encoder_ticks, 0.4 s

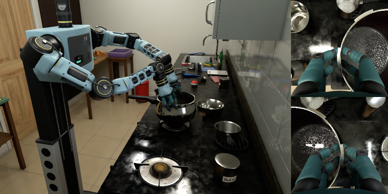R joints 47 -16 -51 61 8 -88 143, 553 98 247, 41 -1 -91, -2 -100 0, 0, tips 19 -7 129, 19 5 130, -19 9 129, -19 -4 130. L joints 71 62 -88 100 61 -58 135, 556 300 246, 41 -1 -91, -2 -100 1, 0, tips 18 11 129, 19 -2 129, -19 -5 130, -19 8 129. Torso joints 927. Base. Camera 676 -931 735, -23 89 -38, 97 25 -1
2579,1866,1464,2743,2136,1049,3676,0,19,-7,129,19,5,130,-19,9,129,-19,-4,130,2855,2754,1043,3189,2742,1384,3585,0,18,11,129,19,-2,129,-19,-5,130,-19,8,129,927,0,0,2048

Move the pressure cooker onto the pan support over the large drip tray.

2590,1875,1427,2719,2168,1077,3704,0,19,19,112,19,-34,94,-19,-29,99,-19,34,93,2840,2747,1036,3174,2730,1400,3592,0,19,-17,112,19,33,98,-19,33,96,-19,-30,96,927,0,0,2048
